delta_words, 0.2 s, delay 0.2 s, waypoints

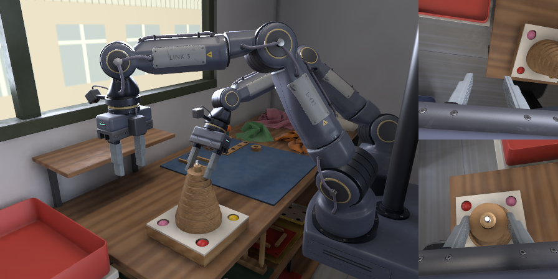R -33 386 818, -36 82 -44, -77 0 63, 59. L -173 282 631, 1 100 0, 56 0 83, 50. Base. Camera 591, 0 34 94, 100 0 0

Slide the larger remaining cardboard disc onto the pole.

R right 0 tipaway 0 open 17 L right 0 tipleft 1 B501501500
